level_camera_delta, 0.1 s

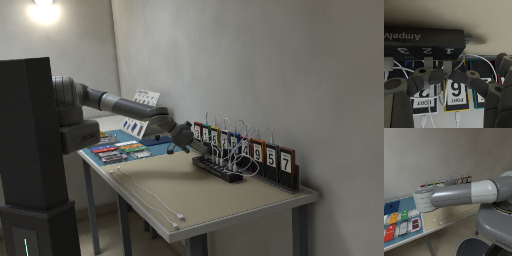R 7 470 1833, 60 67 44, -53 -9 84, 8, tips 0 -17 158, 30 95 176, 0 14 161, -30 94 176. Base. Camera 537, -1 19 98, 100 7 0

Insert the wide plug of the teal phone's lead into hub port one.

R501501502492503508492t500512493i500500500m500479488r500501500
